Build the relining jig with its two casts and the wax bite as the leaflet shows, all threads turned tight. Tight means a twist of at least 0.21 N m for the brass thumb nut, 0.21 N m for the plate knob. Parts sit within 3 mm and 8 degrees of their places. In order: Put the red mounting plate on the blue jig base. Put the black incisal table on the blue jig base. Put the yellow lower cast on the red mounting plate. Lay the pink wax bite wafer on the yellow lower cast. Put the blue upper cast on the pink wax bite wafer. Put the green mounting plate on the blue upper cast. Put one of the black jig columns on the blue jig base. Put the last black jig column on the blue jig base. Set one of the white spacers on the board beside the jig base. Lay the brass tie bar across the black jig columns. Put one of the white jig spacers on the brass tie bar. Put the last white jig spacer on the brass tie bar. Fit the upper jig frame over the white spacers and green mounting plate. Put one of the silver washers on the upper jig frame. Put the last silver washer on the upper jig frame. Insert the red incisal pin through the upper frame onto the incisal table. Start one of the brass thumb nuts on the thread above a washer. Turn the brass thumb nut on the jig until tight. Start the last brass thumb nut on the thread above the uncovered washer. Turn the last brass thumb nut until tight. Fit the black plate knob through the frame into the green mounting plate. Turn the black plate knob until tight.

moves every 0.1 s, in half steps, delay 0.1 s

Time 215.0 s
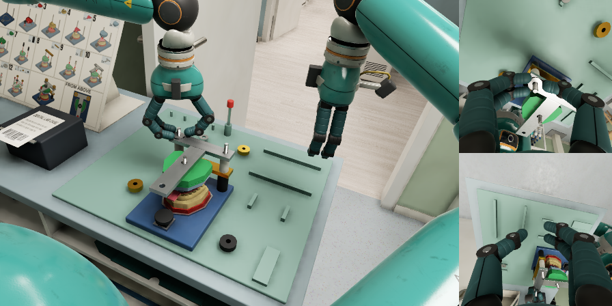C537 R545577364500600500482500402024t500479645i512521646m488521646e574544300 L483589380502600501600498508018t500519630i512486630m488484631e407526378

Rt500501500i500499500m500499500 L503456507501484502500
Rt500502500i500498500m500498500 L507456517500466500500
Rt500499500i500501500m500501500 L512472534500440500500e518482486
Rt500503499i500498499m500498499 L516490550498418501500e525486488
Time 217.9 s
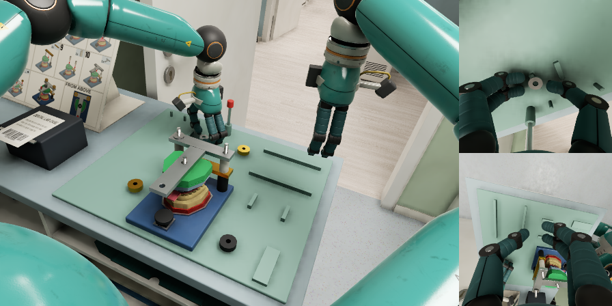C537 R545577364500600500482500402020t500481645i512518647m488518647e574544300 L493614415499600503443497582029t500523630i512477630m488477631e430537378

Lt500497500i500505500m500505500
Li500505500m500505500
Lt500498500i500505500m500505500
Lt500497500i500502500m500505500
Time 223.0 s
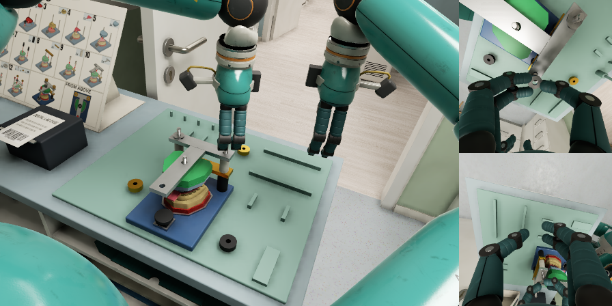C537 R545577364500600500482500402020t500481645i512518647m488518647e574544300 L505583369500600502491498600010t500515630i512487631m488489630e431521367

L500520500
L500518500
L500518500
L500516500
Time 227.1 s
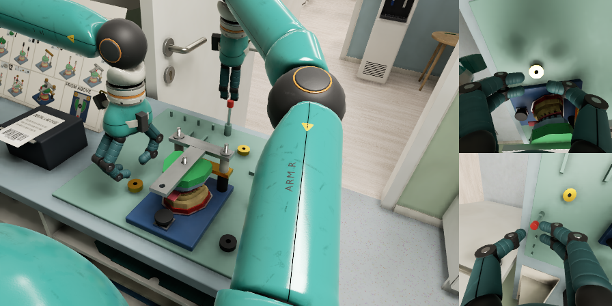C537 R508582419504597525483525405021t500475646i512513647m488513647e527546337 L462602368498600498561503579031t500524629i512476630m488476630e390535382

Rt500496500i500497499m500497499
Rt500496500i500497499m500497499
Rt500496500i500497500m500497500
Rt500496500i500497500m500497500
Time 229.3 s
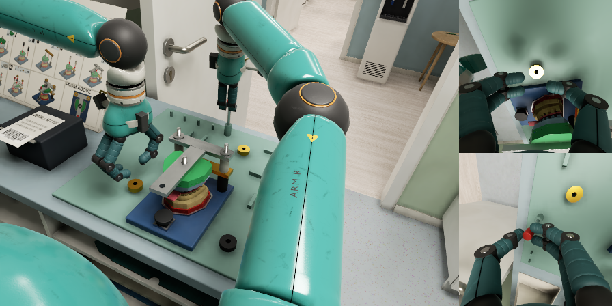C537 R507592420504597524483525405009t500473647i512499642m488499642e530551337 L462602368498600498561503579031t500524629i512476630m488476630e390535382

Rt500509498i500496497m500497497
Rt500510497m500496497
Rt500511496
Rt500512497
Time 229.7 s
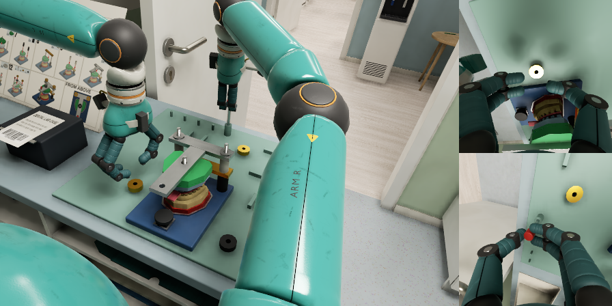C537 R507592420504597524482525405005t500477647i512499642m488499641e530551337 L462602368498600498561503579031t500524629i512476630m488476630e390535382

Rt500511497
Rt500511496
hold
hold
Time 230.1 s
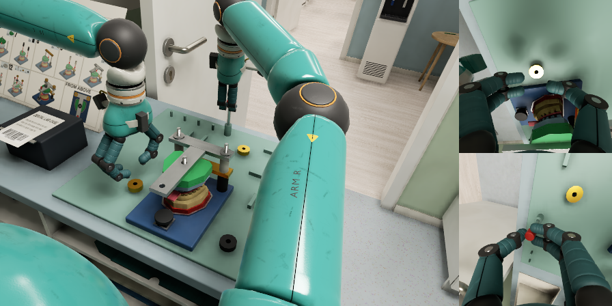C537 R507592420504597524483525405004t500479646i512500642m488500641e530551337 L462602368498600498561503579031t500524629i512476630m488476630e390535382

R500496500
R500484500
R500468500
R499454498
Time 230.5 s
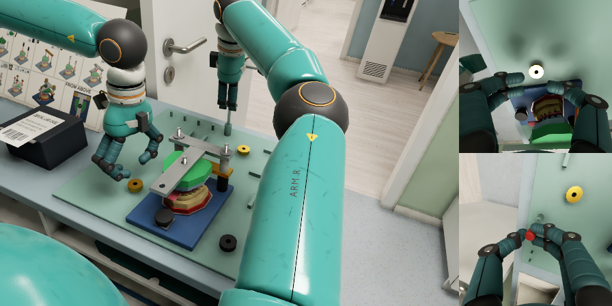C537 R507590420504597524482525405004t500479646i512500642m488500641e529551337 L462602368498600498561503579031t500524629i512476630m488476630e390535382

R498448494
R491444471e512462482
R482444445502500499500
R475446422
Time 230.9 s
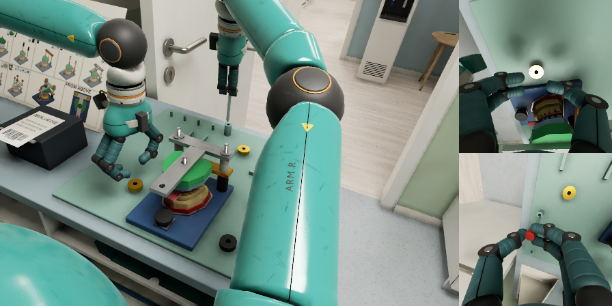C537 R506580418504597524483525405004t500479646i512500642m488500641e528545336 L462602368498600498561503579031t500524629i512476630m488476630e390535382

R468450410
R465454402e549466461
R464458400e542466459
R462462397499500503500e534468462
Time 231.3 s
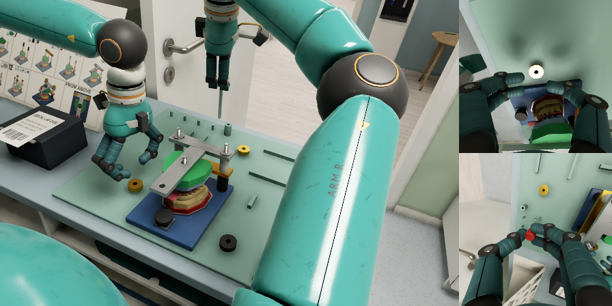C537 R500569399504597526483526405004t500479646i512500642m488500641e540537328 L462602368498600498561503579031t500524629i512476630m488476630e390535382

R462468397e529472465
R462472397e521472468
R462476395e518472469
R462482395e513476473
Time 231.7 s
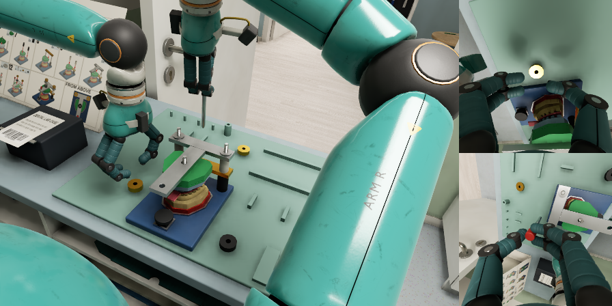C537 R492562376504597526483526405004t500479646i512500642m488500641e547531320 L462602368498600498561503579031t500524629i512476630m488476630e390535382

R462490395e509476475
R460500395e505476476
R462506401e502478480
R470512421e500484485
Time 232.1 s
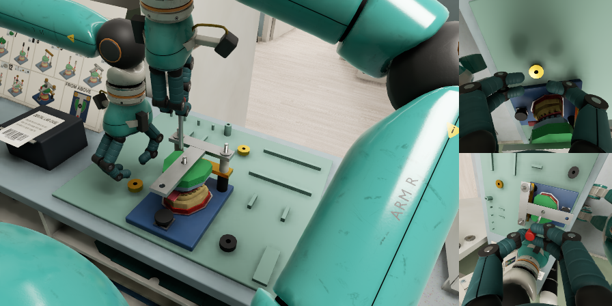C537 R484560354504597526483526405004t500479646i512500642m488500641e549525314 L462602368499600498561503579031t500524629i512476630m488476630e390535382

R481512447
R489508474
hold
hold
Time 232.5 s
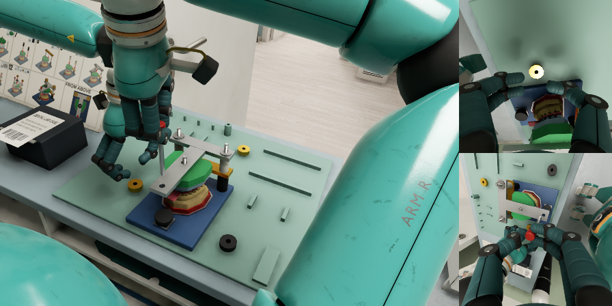C537 R480562341504597525482525405004t500479646i512500642m488500641e549522312 L462602368498600498561503579031t500524629i512476630m488476630e390535382

hold
hold
Lt500506506i500494506m500495506
Lt500519515i500479515m500479515
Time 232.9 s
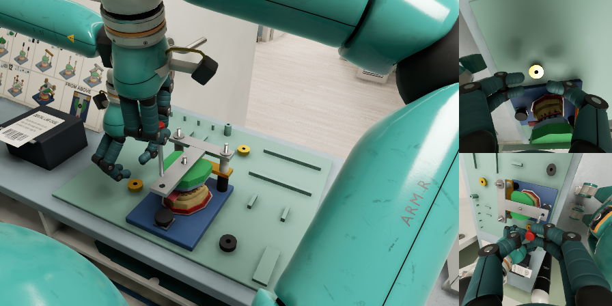C537 R480562341504597525482525405004t500479646i512500642m488500641e549523312 L462602368498600498561503579032t500525630i512476631m488476631e390535382

Lt500538517i500462516m500462516
Lt500539510i500459509m500459509
Lt500526502
Lt500515498i500487499m500487499
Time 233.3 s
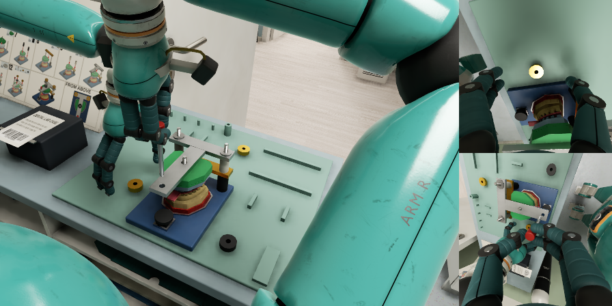C537 R480562341504597524482525405004t500479646i512500642m488500641e549523312 L462602368498600498561503579114t500565648i512434648m488433648e390535382

Li500496499m500496499
hold
Lt500496500i500504500m500504500
R499502498503500497500 Lt500488500i500512500m500512500
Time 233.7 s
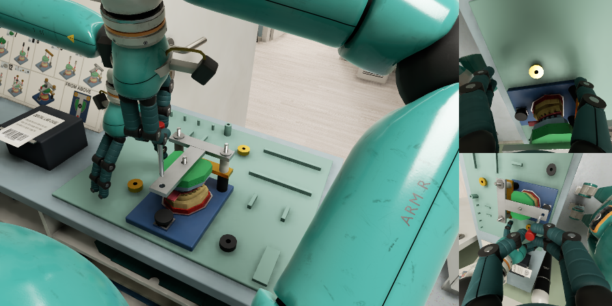C537 R480563341504597524482525405004t500479646i512500642m488500641e549523312 L462602368498600498561503579126t500574646i512427647m488427647e390535382

R499504498504500490500 Li500511500
R499508498506500483500 Lt500491499i500510499m500510499
R497512499507500480500 Lt500494499i500510499m500510499
R500514500505500485500 Lt500494500i500511500m500511500
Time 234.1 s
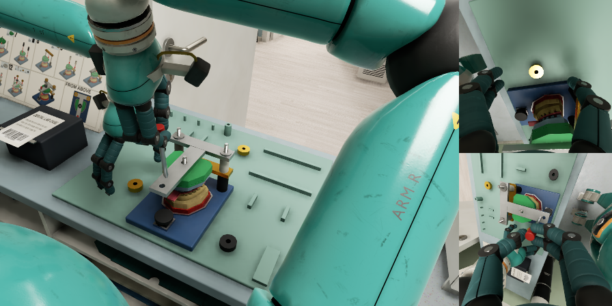C537 R480564341513595528485530406004t500479646i512500642m488500641e546521312 L462602368498600498561503579103t500561646i512441647m488441647e390535382

R500516500503500490500 Lt500494500i500512500m500512500
R502520499 Lt500493500i500512500m500512500
R500526500 Lt500492500i500512500m500512500
R500540500 Lt500492500i500512500m500512500
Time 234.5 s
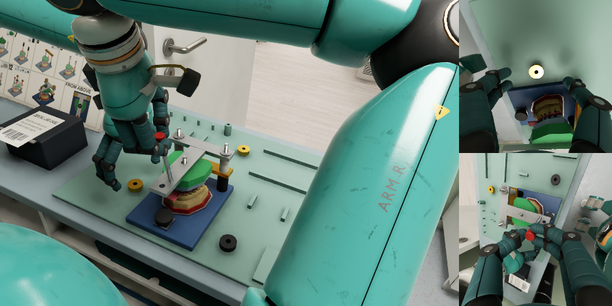C537 R480568341519594530487532406004t500479646i512500642m488500641e543520314 L462602368498600498561503579081t500553646i512455647m488455647e390535382

R500560500 Lt500492500i500512500m500512500
R500570500t500507500i500498499m500498499e505522517 Lt500491500i500511500m500511500
R500560500t500500502e503518514 Lt500491500i500505500m500505500
R499542498t500499501 Lt500490500i500504500m500504500
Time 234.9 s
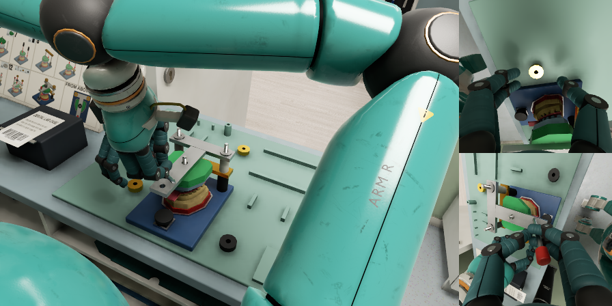C537 R480580341519594529487532406000t500486645i512497640m488497640e543524317 L463602368498600498561503579057t500543646i512469647m488469647e390535382

R499526498t500498501m500499500 Lt500488500
R500514500t500499500m500498499 Lt500498499i500504499m500504499
Rt500501499i501503502 Lt500497500i500501500m500501500
Rt500504498i501505503m499496498 Lt500497500i500501500m500501500
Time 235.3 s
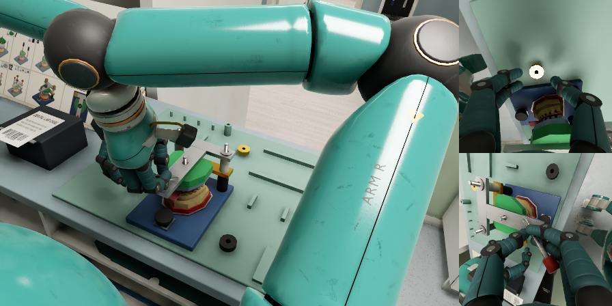C537 R480584341519593530487533406000t500482646i512494637m488499641e543526319 L462602368498600498561503579045t500534645i512472646m488472646e390535382

Rt500507498i501505504m499496498 Lt500493499i500503500m500503500
R500500500t500509498i501505504m499496498 Lt500499500i500501500m500501500
R500490500 Lt500499500i500499500m500499500
R500482500 Li500498500m500498500
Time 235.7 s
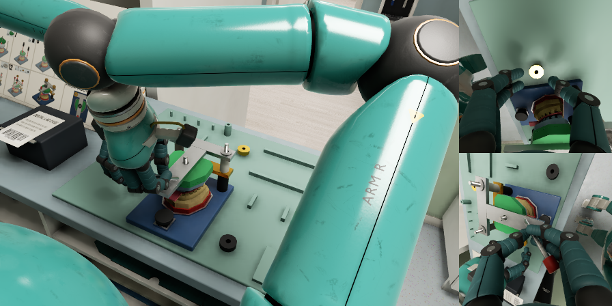C537 R480584341519593530487533406000t500483646i512495638m488499641e543526319 L462602368498600498561503579039t500530645i512473646m488473646e390535382

R500484500t500501499i500503502
Ri500499500m500497498
Rt500496500i499497499m501499500
Rt500496500i499497498m501502501
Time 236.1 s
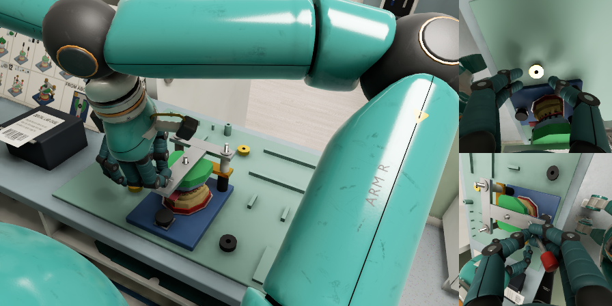C537 R480581341519594530487532406000t500485645i512497640m488496639e543525318 L462602368498600498561503579041t500529645i512472646m488472647e390535382

R502500499498500501500t500498500i500502501m500498499
R502500499493500499500t500501501i500503502
R501498497488500496500t500502500
R499498498483500496500
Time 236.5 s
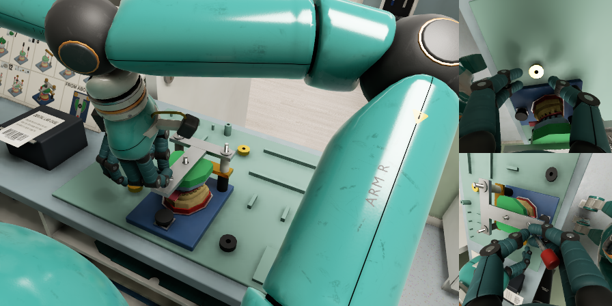C537 R480581340519595526487529405000t500483646i512498641m488495639e544526318 L462602368498600498561503579041t500529645i512472646m488472647e390535382

R498500496481500497500
R501506497486500497500t500501500m500499499
R499512498t500502500i500501501m500498499
R499512498t500504500
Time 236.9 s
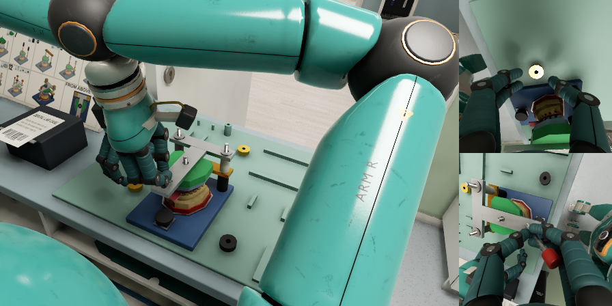C537 R480581340521596516487519403000t500483646i512498641m488495639e542527320 L462602368498600498561503579041t500529645i512472646m488472647e390535382

Rt500506499
R502506499t500508498
Rt500510497
R502504499
R502494499
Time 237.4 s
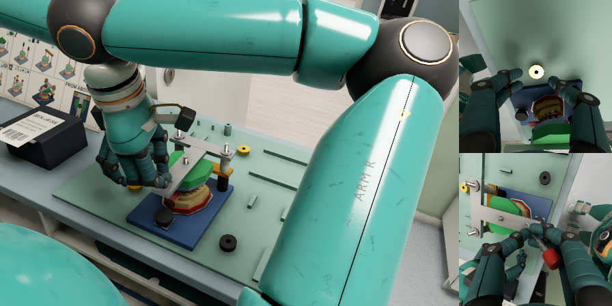C537 R480582340522596517488520403000t500483646i512499642m488495639e542527321 L462602368498600498561503579041t500529645i512472646m488472647e390535382

R502486499
R500488500498500501500t500498500
hold
Rt500497500i500500501
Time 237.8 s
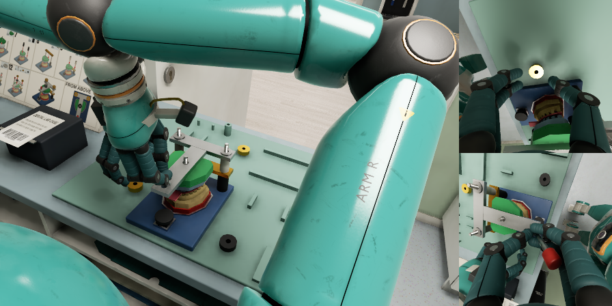C537 R480580340521596516488519403000t500487645i512500642m488495639e542527320 L462602368498600498561503579041t500529645i512472646m488472647e391535382

R500500500
hold
hold
R499498503495500498500i500500499 L487494505
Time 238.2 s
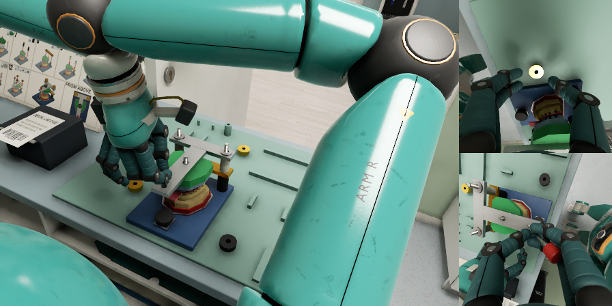C537 R480580340521596516488518403000t500484645i512500643m488493638e542527320 L462602368498600498561503579041t500529645i512472646m488472647e390535382

R497498503489500494500e485496506 L471488509
R495496504479500491500 L448476517502500499500
R494494507474500489500 L431464522504500498500
R494496507474500489500 L424458525
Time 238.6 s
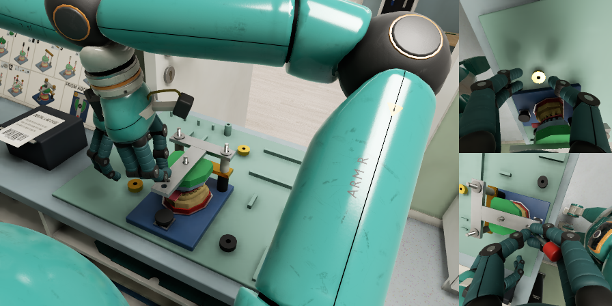C537 R480579340525597508488511401000t500484645i512500642m488493638e539526322 L457599370499600498561502579041t500529645i512472646m488472647e384535381

R495500504479500491500e471496509 L425458524502500499500e422502467
R499506503490500496500e484488498 L444466516
R500512500e493488494 L465476510
R502510499t500501500e498494496 L484490504
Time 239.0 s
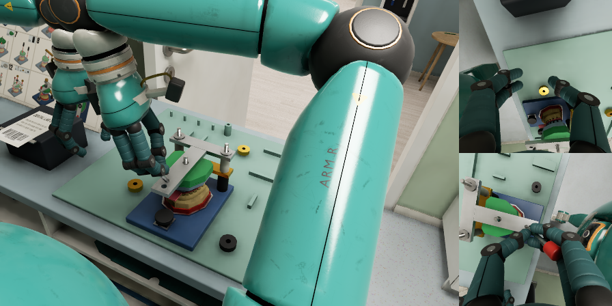C537 R479579341531595493488497401000t500484645i512500642m488493638e533526324 L441591375500600500561500579041t500529645i512472646m488472647e367536374

Rt500502500i500501501m500499499
Rt500504500 L501500502502500499500
Rt500505499
Rt500506499 L500500500500500500500
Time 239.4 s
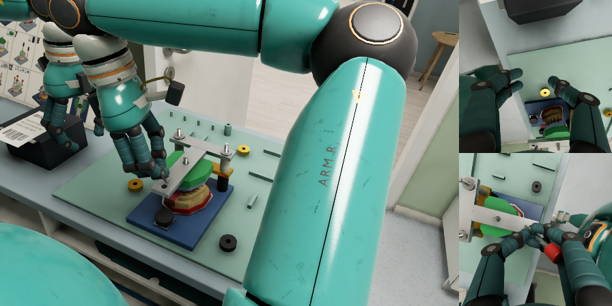C537 R479580341531595494488497401000t500484646i512501643m488493638e533525324 L439589375500600500561500579041t500529645i512472646m488472647e365536373

Rt500505498m500498499
R498500496
R496498491
R495498487
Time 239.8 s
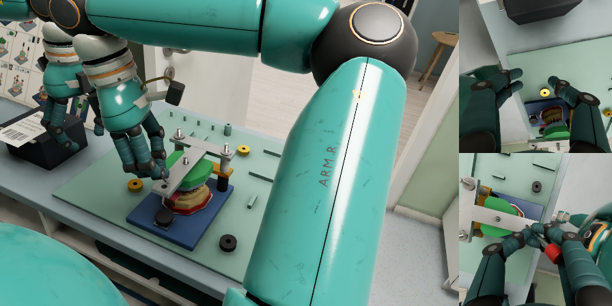C537 R479580341531595494488497401000t500485646i512502644m488494638e533525323 L439589375500600500561500579041t500529645i512472646m488472647e365536373

R495498489t500499500
hold
Rt500499500
R497500499
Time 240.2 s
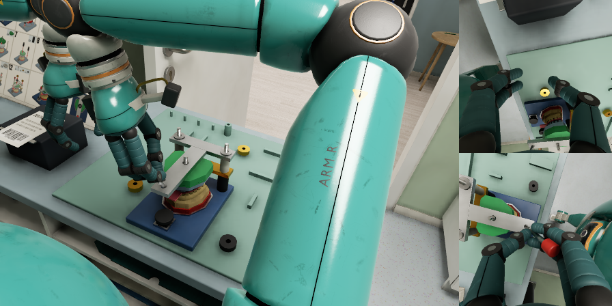C537 R478579339531595494488497401000t500484645i512501644m488493638e532525323 L439589375500600500561500579041t500529645i512472646m488472647e365536373

hold
R500500500
Rt500502500
hold
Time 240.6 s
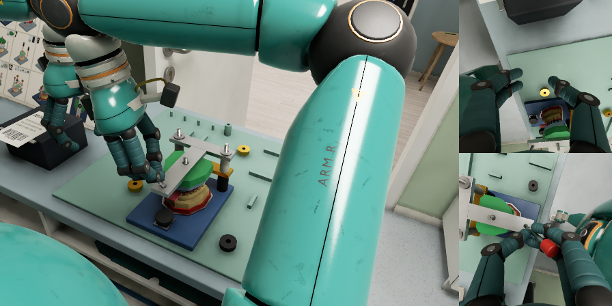C537 R478579338531595494488497401000t500483646i512501643m488493638e532525323 L439589375500600500561500579041t500529645i512472646m488472647e365536373

R503498503500500506500t500501500
R505498507502500510500
R508498510502500516500
R508498510503500518500
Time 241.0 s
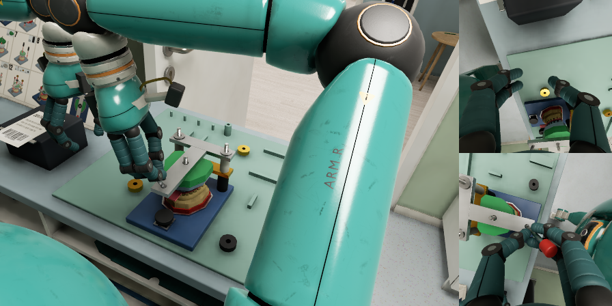C537 R478579339527596494488497401000t500484646i512501643m488493638e534525323 L439589375500600500561500579041t500529645i512472646m488472647e365536373

R511498511504500520500
R509498511504500520500
R511498511504500520500e539512484
R510498509503500518500e536510483
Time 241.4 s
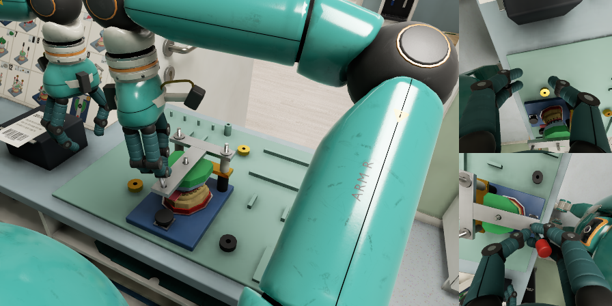C537 R480579341513599497489498401000t500484646i512501643m488493638e543528321 L439589375500600500561500579041t500529645i512472646m488472647e365536373

R507498508504500516500
R505498507503500512500
Ri500501501
hold
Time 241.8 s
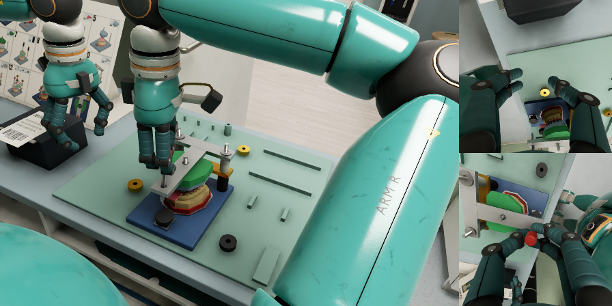C537 R481578343501600499489499401000t500484646i512501644m488493638e550531318 L439589375500600500561500579041t500529645i512472646m488472647e365536373

hold
R497506497
R495514493i500501501m500498499
R497516493
